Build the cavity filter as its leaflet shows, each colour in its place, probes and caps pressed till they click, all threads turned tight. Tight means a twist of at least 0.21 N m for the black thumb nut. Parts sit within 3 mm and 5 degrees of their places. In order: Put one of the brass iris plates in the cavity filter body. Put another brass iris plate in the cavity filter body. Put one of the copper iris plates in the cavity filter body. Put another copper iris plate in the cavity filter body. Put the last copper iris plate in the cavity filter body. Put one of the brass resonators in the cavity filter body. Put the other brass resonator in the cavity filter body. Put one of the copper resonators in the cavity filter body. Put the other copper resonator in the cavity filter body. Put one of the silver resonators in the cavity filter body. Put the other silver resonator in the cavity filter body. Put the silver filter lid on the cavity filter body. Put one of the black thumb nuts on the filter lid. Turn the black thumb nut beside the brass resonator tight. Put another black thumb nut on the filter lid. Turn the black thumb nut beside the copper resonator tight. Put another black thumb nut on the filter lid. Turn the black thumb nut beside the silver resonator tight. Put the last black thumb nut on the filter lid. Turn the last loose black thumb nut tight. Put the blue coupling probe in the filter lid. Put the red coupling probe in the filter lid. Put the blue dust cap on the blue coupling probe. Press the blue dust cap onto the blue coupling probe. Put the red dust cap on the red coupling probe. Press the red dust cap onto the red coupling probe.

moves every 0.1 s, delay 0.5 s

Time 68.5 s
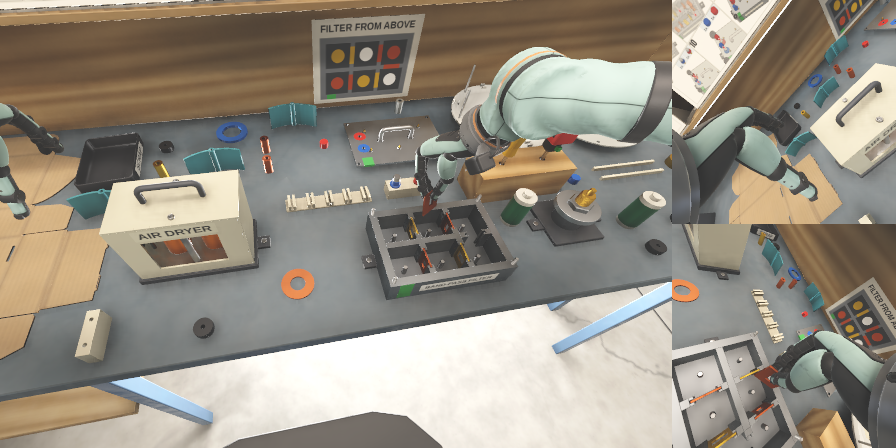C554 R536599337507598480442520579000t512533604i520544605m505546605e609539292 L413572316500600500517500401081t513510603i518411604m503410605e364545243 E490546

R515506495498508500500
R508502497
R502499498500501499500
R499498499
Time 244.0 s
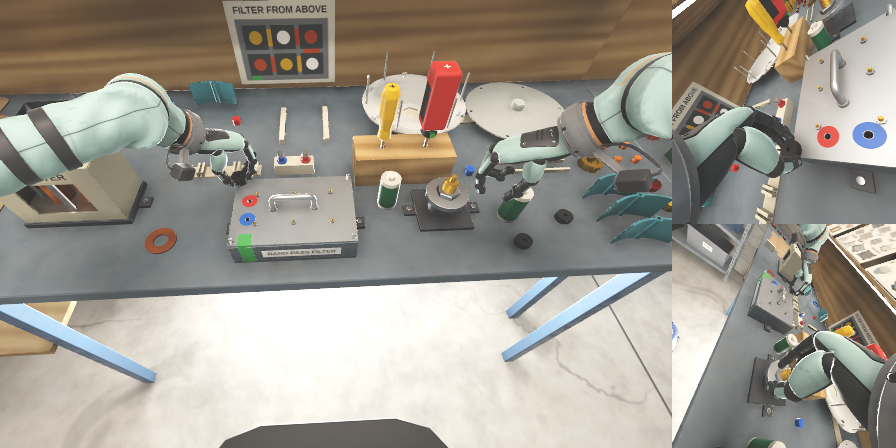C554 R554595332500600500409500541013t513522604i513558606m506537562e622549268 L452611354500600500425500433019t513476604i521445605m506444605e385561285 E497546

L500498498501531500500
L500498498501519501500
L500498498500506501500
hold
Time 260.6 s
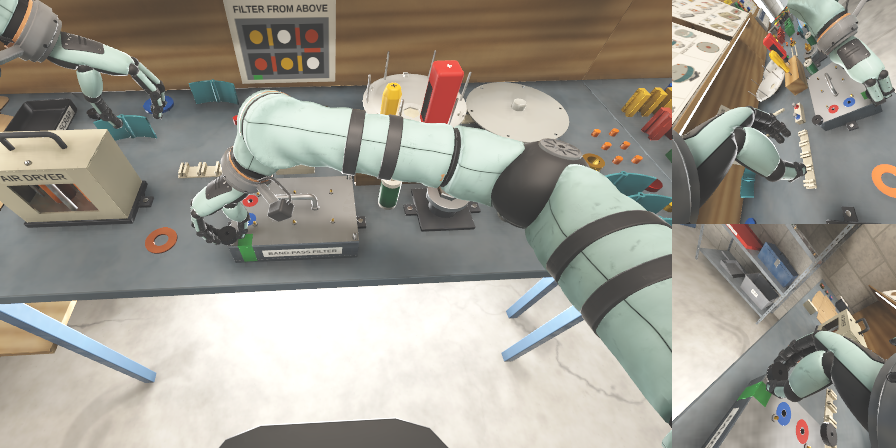C554 R455608321500600500400500491021t513523604i520556605m505556605e549567309 L424577352500600499413499451040t513487605i520434605m505434605e377544276 E497546

hold
hold
R502498499
hold
hold
R501499499
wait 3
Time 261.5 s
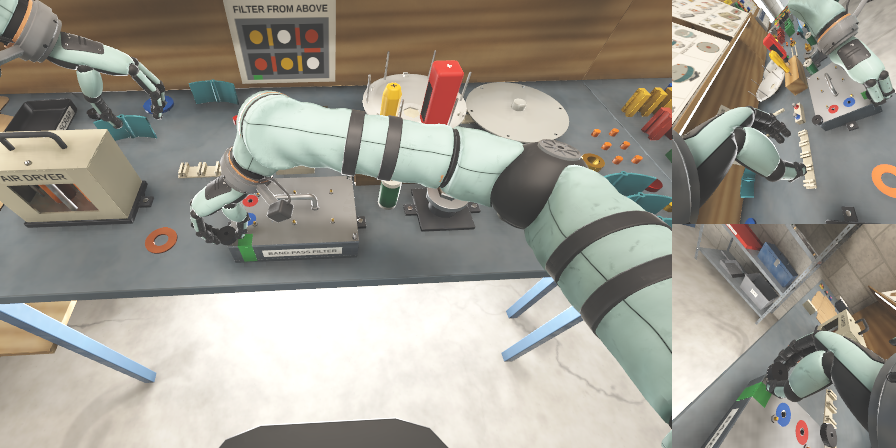C554 R455608321500600500400500491021t513523604i520556605m505556605e549567309 L424577352500600499413499451040t513487605i520434605m505434605e377544276 E497546

R501498499
Rt502511498
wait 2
R501499499
R501501500499500499500
R501502501
R501502500
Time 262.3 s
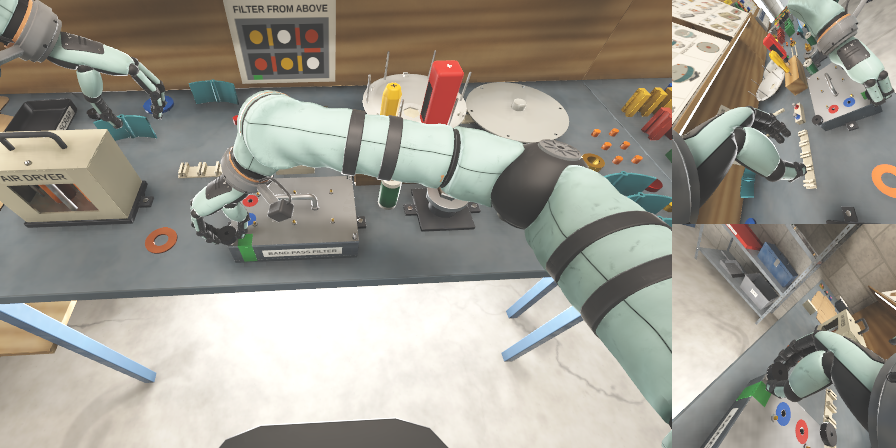C554 R455608321500600500400500491021t513523604i520556605m505556605e549567309 L424577352500600499413499451040t513487605i520434605m505434605e377544276 E497546

R501503499
R501503499
R501502499
hold
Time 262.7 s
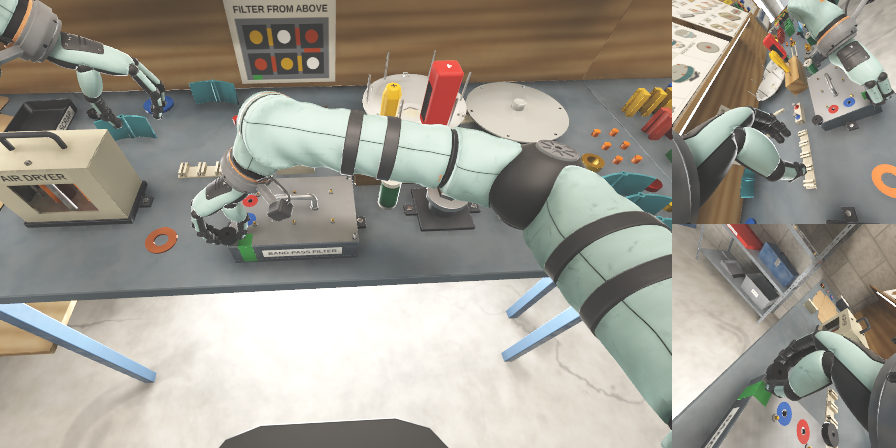C554 R455608322501600499400501491021t513522605i520556605m505555605e548567309 L424577352500600499413499451040t513487605i520434605m505434605e377544276 E497546

hold
R501499499500523499500
R501500498501545499500e508488503
R502500498501552500500
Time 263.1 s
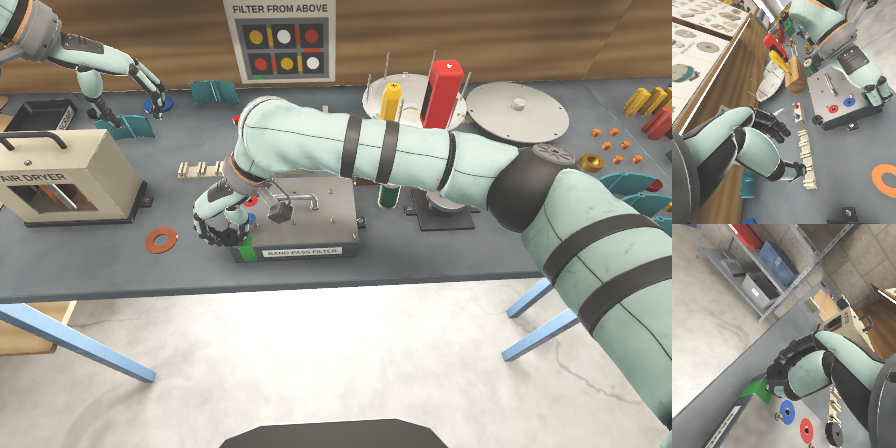C554 R455610322501600499400501491021t513522605i520555605m505555605e548568308 L424577352500600499413499451040t513487605i520434605m505434605e377544276 E497546

R501499499501550500500t501509498i499495499m500497500
R501499499501531500500t501503500i499498500m500499500
R501499499501511500500t501499500i500501500m500500499
Rt501499500i500501500m500501500
Rt501498500i500502500m500502500
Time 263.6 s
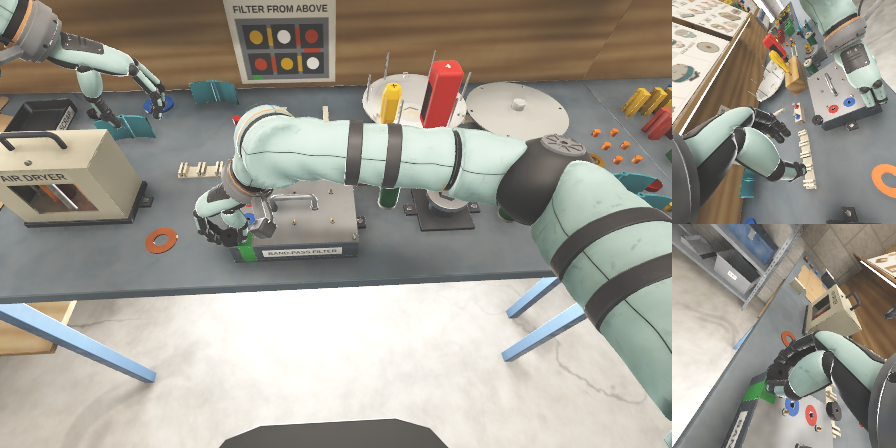C554 R455610322502600499403502524021t513522605i521555605m505555604e550566309 L424577352500600499413499451040t513487605i520434605m505434605e377544276 E497546

Rt501498500i500503500m500503500
Rt500494500i500506500m500506500
Rt500492499i500508500m500508500
Rt500494500
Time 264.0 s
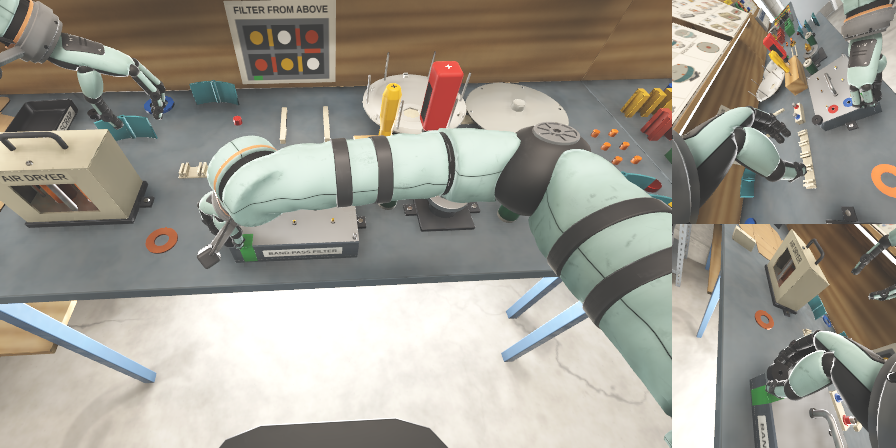C554 R455610322501600499425502566022t512521605i520556605m505556605e547563310 L424577352500600499413499451040t513487605i520434605m505434605e377545276 E497546

hold
Rt500499500
hold
hold
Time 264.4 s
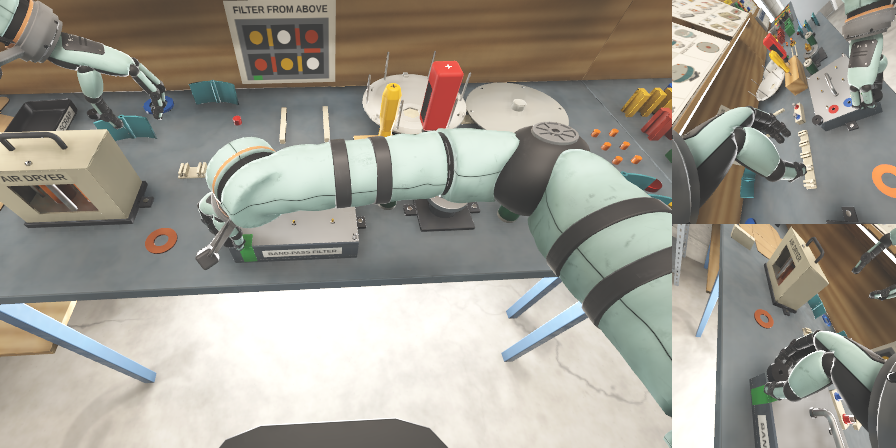C554 R455611322502600499425502567028t513518605i521559605m505559605e547563310 L424577352500600499413499451040t513487605i520434605m505434605e377544276 E497546

hold
R504498495501500501500
R509497492501500502500
R515498498
R518498506
R519499503i498496500
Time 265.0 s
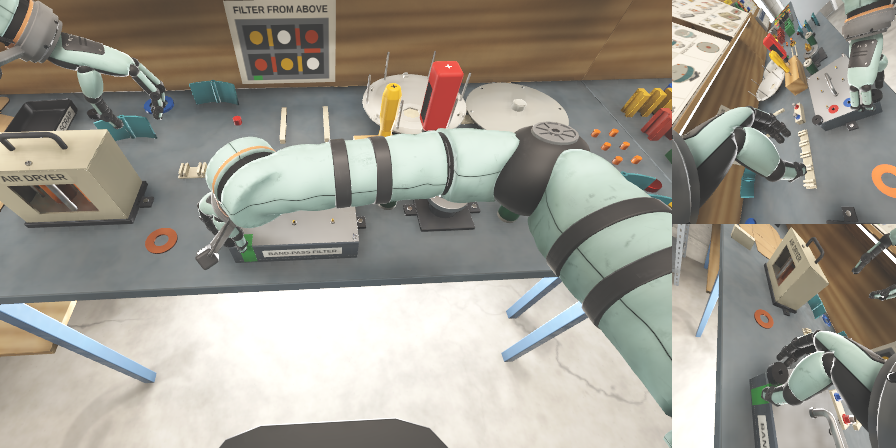C554 R455610322502600499425502567041t513513605i521566605m505566605e547563310 L424577352500600499413499451040t513487605i520434605m505434605e377544276 E497546

R518499495i498493500
R512499485i498491500
R505499478i500490499
R494499475i501491499
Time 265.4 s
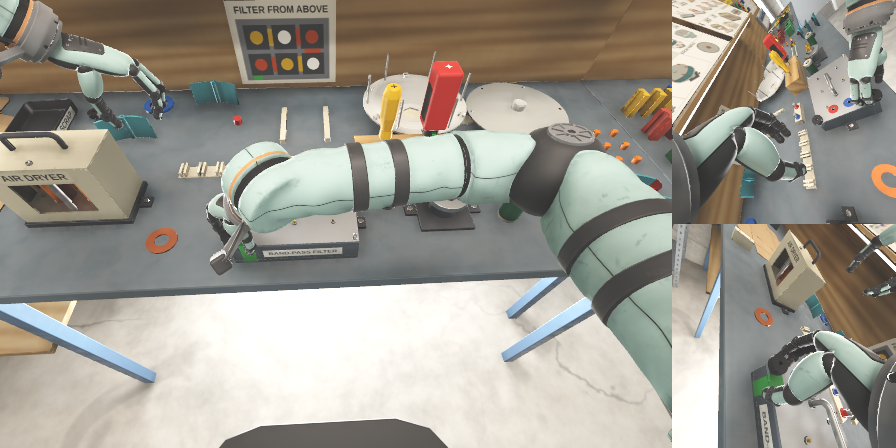C554 R459610321500600500425500566043t513513605i522570606m505566605e551563310 L424577352500600499413500451040t513487605i520434605m505434605e377544276 E497546

R485499478
R480500486i502501500
R477502494i501503501m501505502
R482502505i501504501m502509503
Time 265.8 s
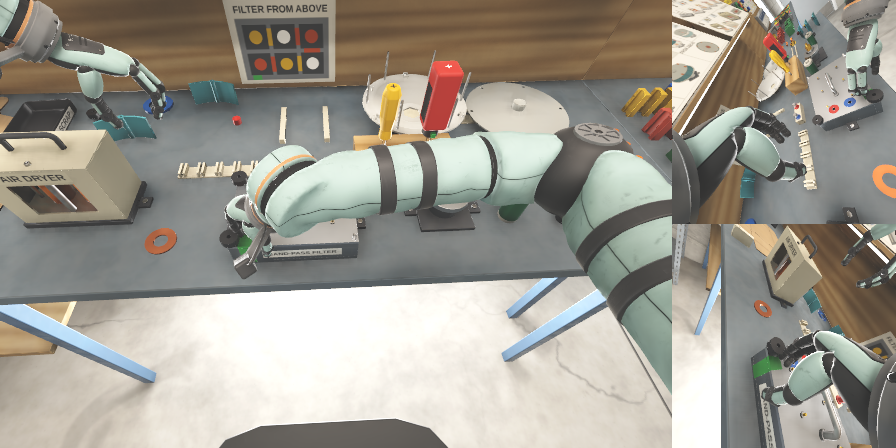C554 R465610319500600500426500567042t513513605i517568606m505566605e557563309 L424577352500600499413499451040t513487605i520434605m505434605e376544275 E497546

R489502513m502510503
R500501519i500502500m501510502
R509499520m500507501
R516498517
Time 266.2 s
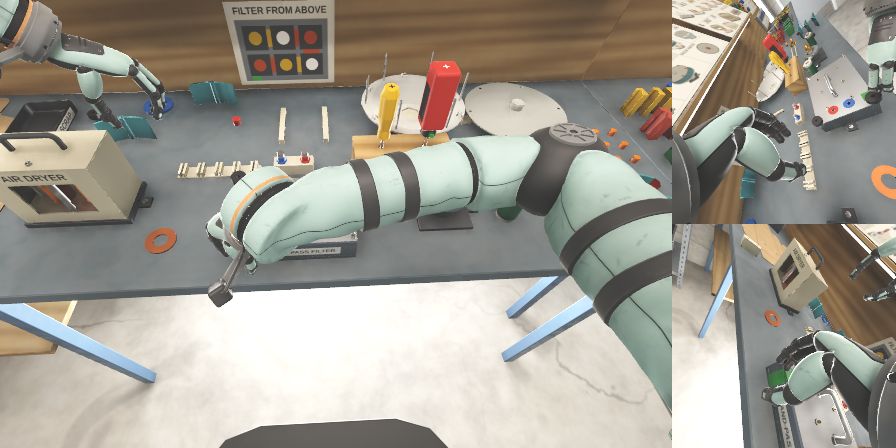C554 R458610313499600501426499567035t513513605i520561605m504558603e551563311 L424577352500600500413499451040t513487605i520434605m505434605e376545276 E497546

R519498511m499498500
R519499503m499496499
R517499494i498494500m499495499
R512499485i499492499
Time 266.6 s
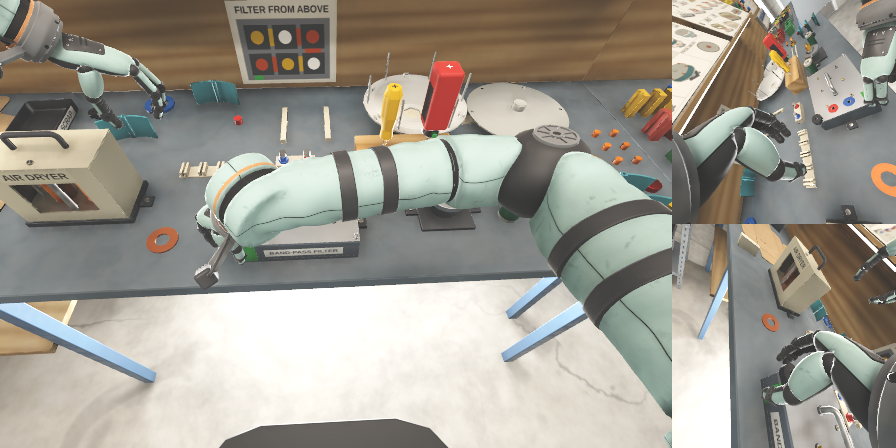C554 R456610318500600500425500566042t513513605i520565606m507570606e548563310 L424577352500600499413500451040t513487605i520434605m505434605e378545276 E497546

R505499478i500490499
R494499475i501490499
R485499477i502495500
R480499486i502500501
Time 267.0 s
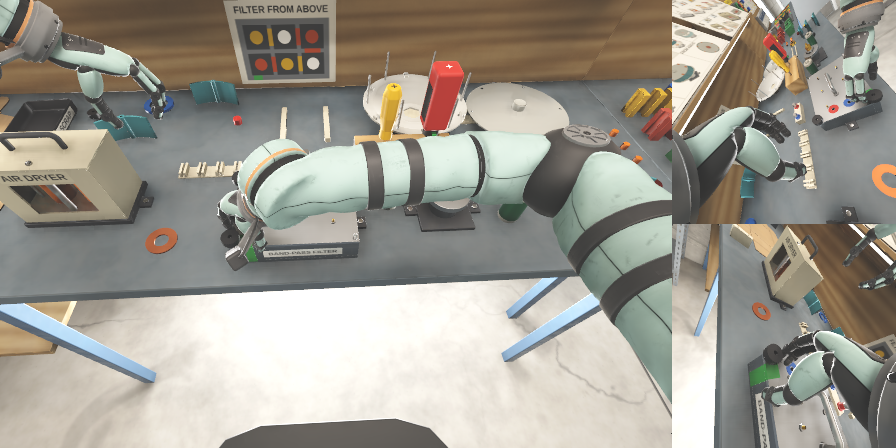C554 R463610322500600500425500567045t513512605i520572606m506568606e555563310 L424577352500600499413499451040t513487605i520434605m505434605e377544275 E497546

R477501494i501504501m501505501
R481502505m502509502
R489502513i500504500m502510502
R500501518m501511502
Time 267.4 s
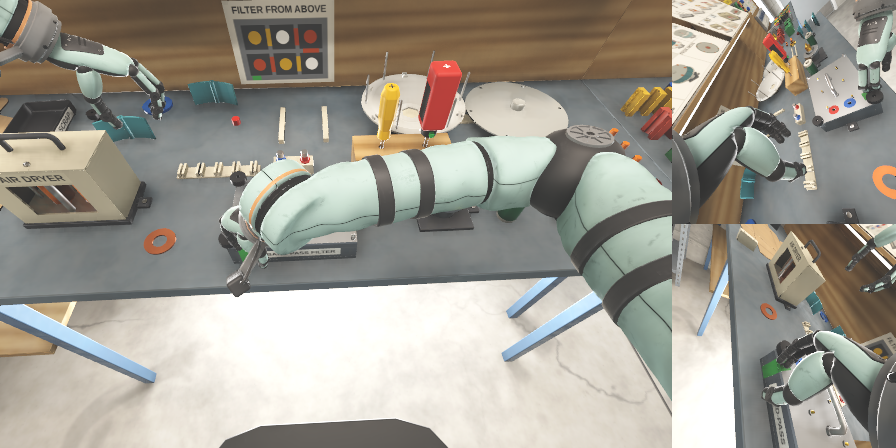C554 R463610315500600501426499567037t513512605i519561604m504563605e555564310 L424577352499600499413499451040t513487605i520434605m505434605e376544275 E497546

R509499520
R516499517
R519498511m499499500
R519498503i499497500m499496500
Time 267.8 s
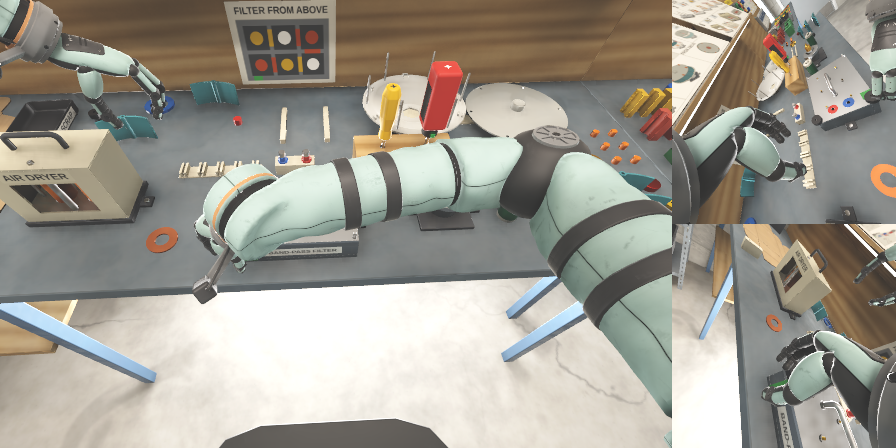C554 R455610314500600500425500567038t513513605i520564605m506562604e548564310 L424577352500600499413500451040t513487605i520434605m505434605e377545277 E497546

R517499494i499494500
R512499485i499492500m499496500
R505499478i500490500
R494499475
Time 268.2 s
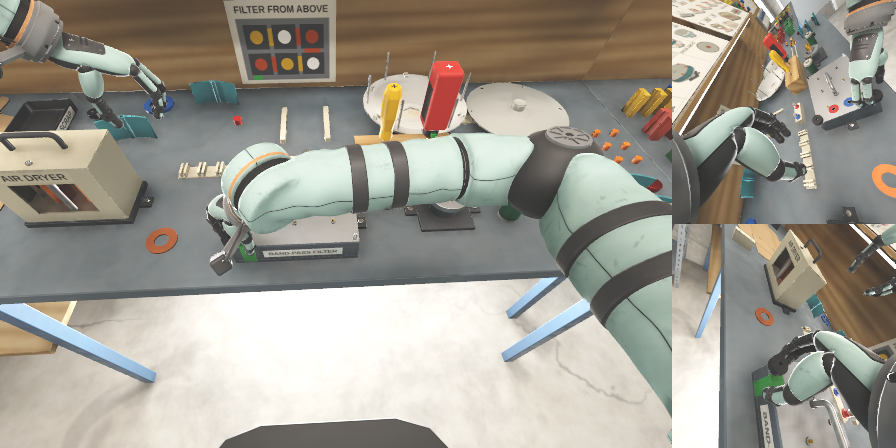C554 R459611321500600500425500566045t513513605i521570605m506570606e551564310 L424577352500600499413499451040t513487605i520434605m505434605e377544276 E497546

R485499477i503495500
R480500486500499499500i502500500
R477501494i501503500m501505500
R482502505i500504500m502509501
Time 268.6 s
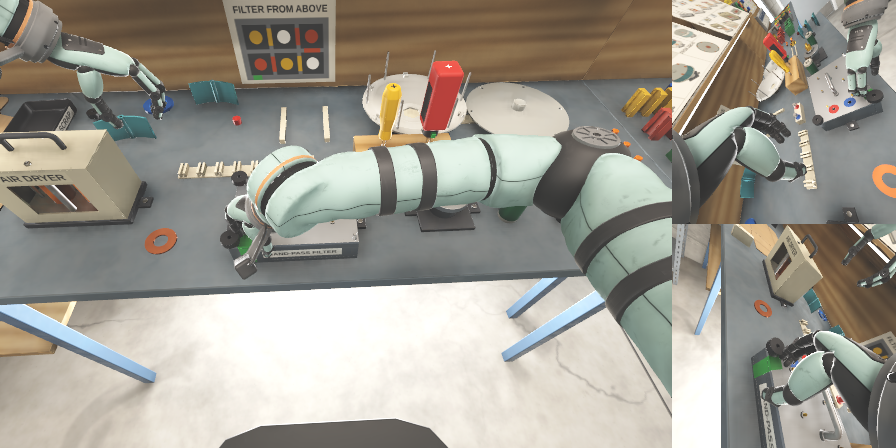C554 R465610319500600500426500567043t513512605i517569605m505566606e557564309 L424577352500600499413499451040t513487605i520434605m505434605e377544275 E497546

R489502513m502511502
R500501518m501511502
R509499520i500501500m500508502
R516498518
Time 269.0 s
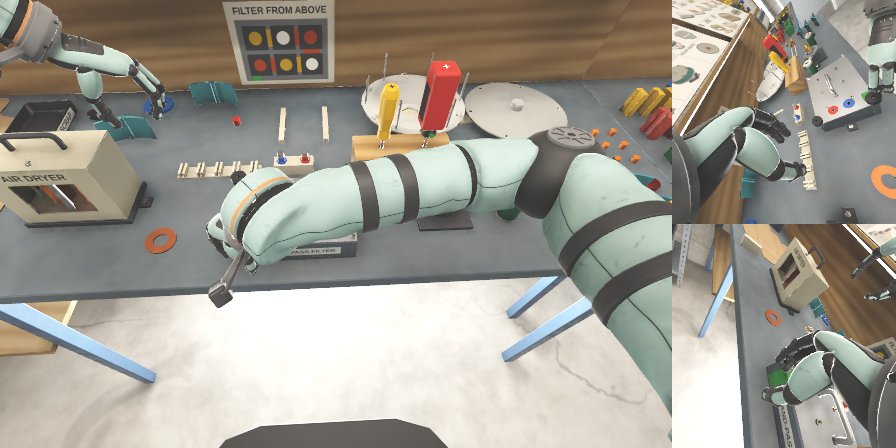C554 R459610313500600501426499567035t513512605i520561605m504558604e551564310 L424577352500600500413499451040t513487605i520434605m505434605e376545276 E497546

R520498512m499499500
R520499504m499496499
R518499494i498494500m499495499
R512498485i499493500
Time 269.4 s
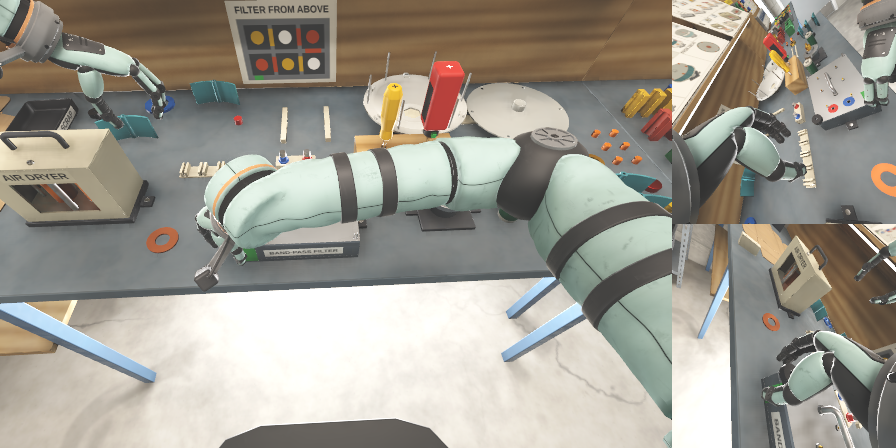C554 R456611318501600500425500566042t513513605i520565605m507570606e548564310 L424577352500600499413500451040t513487605i520434605m505434605e378545276 E497546

R504498478i499492499
R493499475i501493499
R484499477
R479499485i501501500
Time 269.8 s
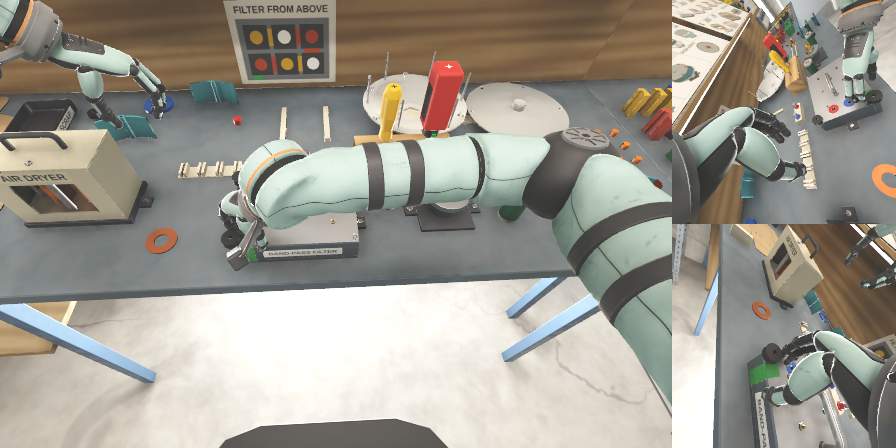C554 R463611322500600500425500567045t513512605i520571606m506569606e555564310 L424577352500600499413499451040t513487605i520434605m505434605e377544275 E497546

R477501494i501503501
R482501505m502507502
R489501514m502509502
R500499518i500501500
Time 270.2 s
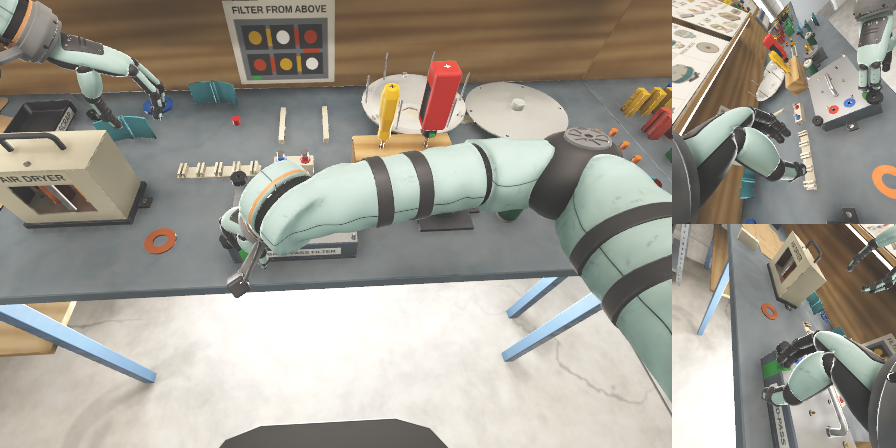C554 R463610314500600501426499567038t513512605i519562605m504564605e555564310 L424577352500600499413499451040t513487605i520434605m505434605e376544276 E497546

R508498519t500503500i500498500m500501501
R505498514t500505499i500497499m499495499
R498498507t500509499i499495500m499493499
R496498502t501511498i499494499m499492498
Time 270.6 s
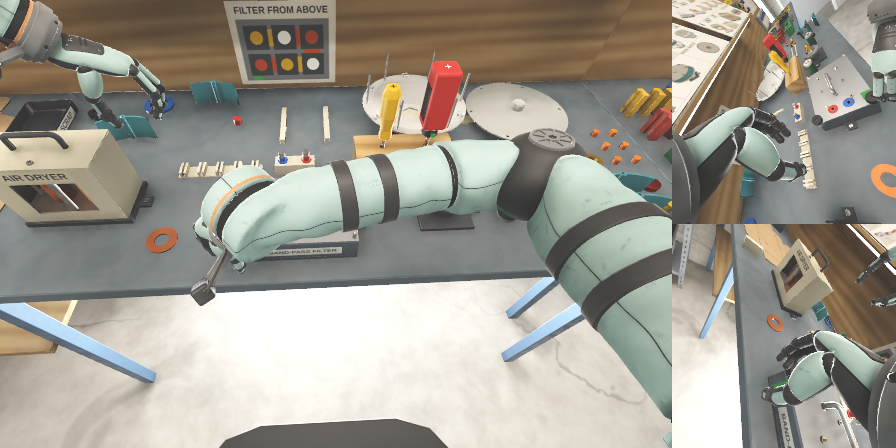C554 R455611314501600500425500566039t513513605i520565606m506564605e547564310 L424577352500600499413500451040t513487605i520434605m505434605e377545276 E497546

R498499500t500498500i500501500m499499500
hold
hold
hold
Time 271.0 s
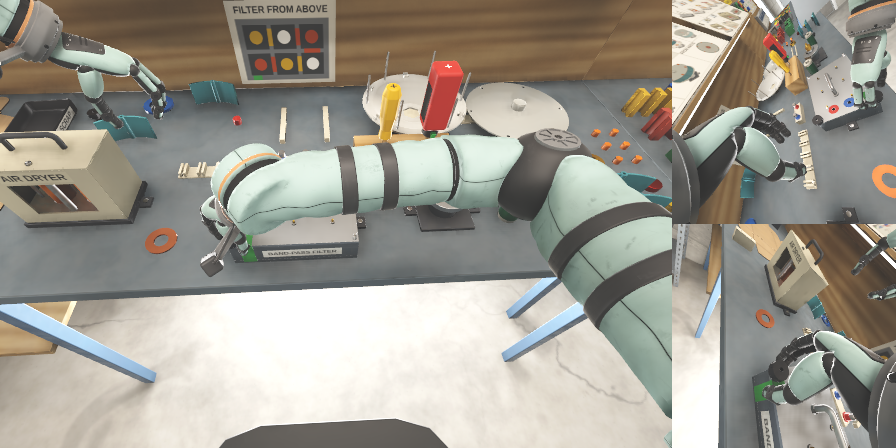C554 R456611321500600500425500566036t513516604i520563605m506565605e548564309 L424577352500600499413499451040t513487605i520434605m505434605e377544276 E497546

R501498499500478500500
R501499499500456500500
R501498499500450500500
R501498500500453501500
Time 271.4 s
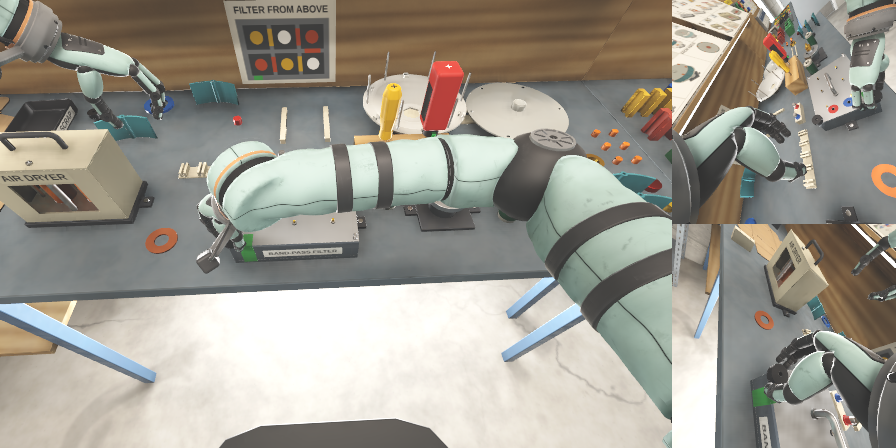C554 R455611322500600500425500566033t513517604i520562605m505563605e547564309 L424577352500600499413499451040t513487605i520434605m505434605e377545276 E497546

R500497499499470502500
hold
hold
R501499499501500500500t500502500i500498500m500498500
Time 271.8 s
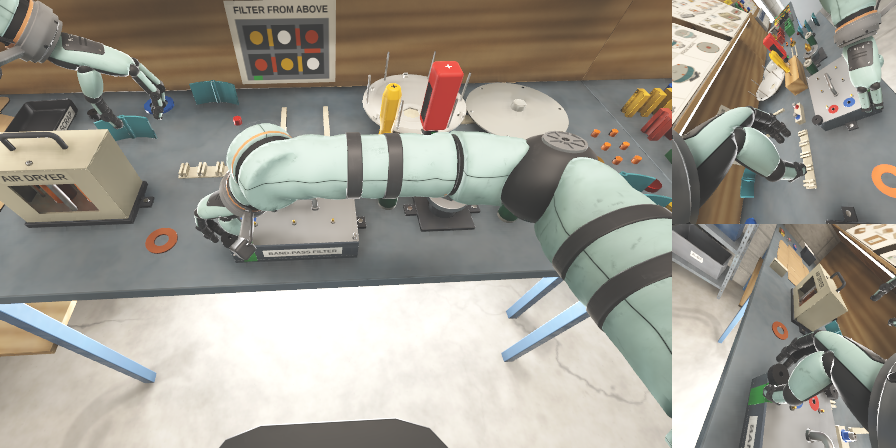C554 R455611322501600500405501530035t513515604i520563605m505563605e550565310 L424577352500600499413499451040t513487605i520434605m505434605e377544276 E497546

Rt500504500i500496500m500495500
Ri500496500
R501498499t500504500i500496500m500495500
Rt500503500i500496500m500495500
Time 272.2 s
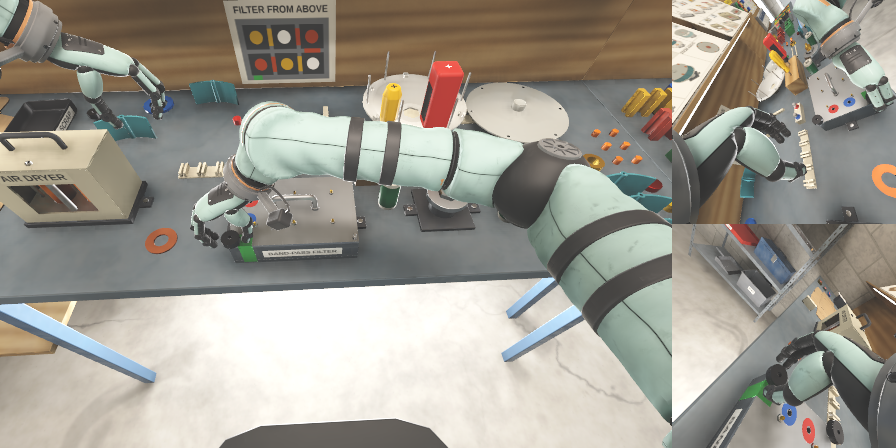C554 R455611321500600500400500494035t513515604i520563605m505563605e549567309 L424577352500600499413499451040t513487605i520434605m505434605e377544275 E497546

Rt500503500i500496500m500495500
Rt500498500i500496500m500495500
Ri500496500m501500500
Ri500496500
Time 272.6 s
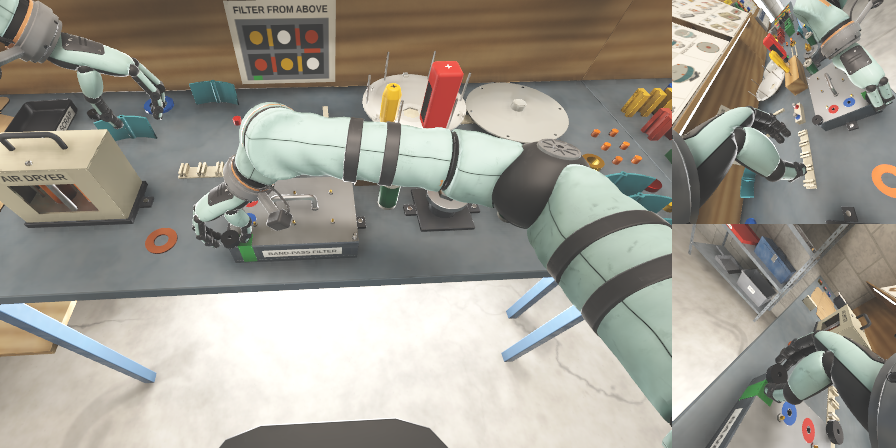C554 R455611322500600500400500494028t513519604i520560605m505559605e549567309 L424577352500600499413499451040t513487605i520434605m505434605e377544276 E497546

Rt500504500i500499500m500497499
Rt501512498i499496499m499493498
Rt501517497i499494498m499491497
Rt501513497m500493497
Rm500493497
